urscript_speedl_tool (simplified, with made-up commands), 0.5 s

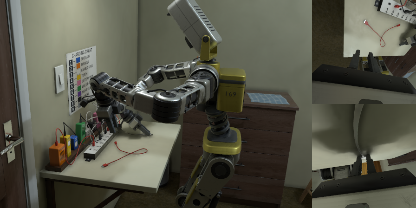R -27 657 1615, 74 67 7, -9 0 100, 15. L -154 459 1176, 17 94 31, 19 -34 92, 25. Base. Camera 672, 1 29 96, 100 -3 0

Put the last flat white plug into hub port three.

right: speedl(in_tool([-0.033, -0.025, -0.077, 0.00, 0.23, 0.05]), a=5)
right: rq_move(255)
left: speedl(in_tool([0.000, 0.000, 0.000, 0.00, 0.00, 0.00]), a=5)
left: rq_move(198)
set_base([0.000, 0.000, 0.000])
